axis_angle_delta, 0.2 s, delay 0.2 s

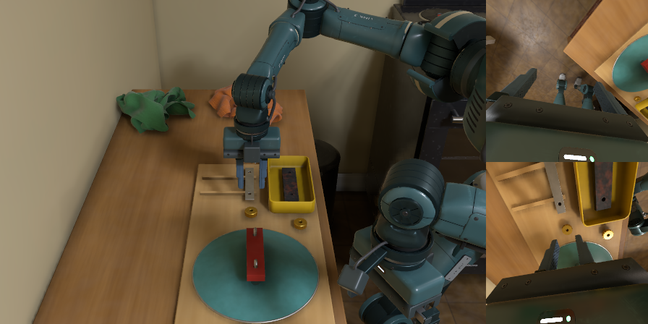R 475 -282 102, 0 0 -100, -89 45 -1, 32. L 514 174 193, 0 0 -100, 0 -100 0, 110. Base. Camera 874 495 752, -36 -74 -57, -90 44 -1

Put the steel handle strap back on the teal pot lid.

right position: -3.8 -8.6 -2.2; rotation: -0.01 -0.11 -0.99 0.6; gripper: 2.9
left position: 0.0 0.0 0.0
base: 0.0 0.0 0.0
